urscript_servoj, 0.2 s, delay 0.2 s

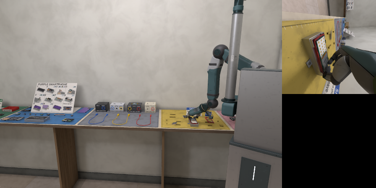R joints -79 53 128 -55 -57, 170 482 882, 58 35 -74, -52 86 0, 3, tips 17 33 107, 18 58 108, 7 44 70. Torso joints 743. Base. Camera -1206 -58 1405, 77 59 -22, 61 -79 -1
servoj([-1.3856, 0.9250, 2.2385, -0.9669, -0.9887])
rq_move(246)
set_thumb([0.017, 0.033, 0.107])
set_index([0.018, 0.058, 0.108])
set_middle([0.007, 0.044, 0.070])
set_torso([0.743])
set_base([0.000, 0.000, 0.0000])

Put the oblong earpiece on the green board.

servoj([-1.3837, 0.9232, 2.2330, -0.9594, -0.9905])
rq_move(253)
set_thumb([0.017, 0.035, 0.105])
set_index([0.019, 0.055, 0.106])
set_middle([0.007, 0.044, 0.065])
